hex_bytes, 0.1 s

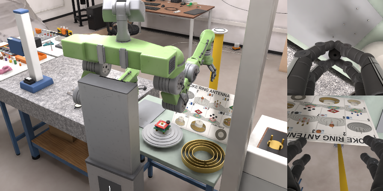R 353 794 1579, 0 100 0, -88 0 47, 100, tips 18 -58 146, 18 58 147, -18 58 147, -18 -58 147. L -87 1027 1638, 0 100 1, 6 1 -100, 0, tips 19 5 147, 18 -7 147, -18 -6 147, -18 6 147. Base. Camera 1139, -1 50 86, 100 2 0

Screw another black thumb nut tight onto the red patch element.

80080080080080080034280080080080080080080080080080080080089D8DB79D7FF7FF755FFF8007F17F880080D7F980080E7F98007F27F9800800800
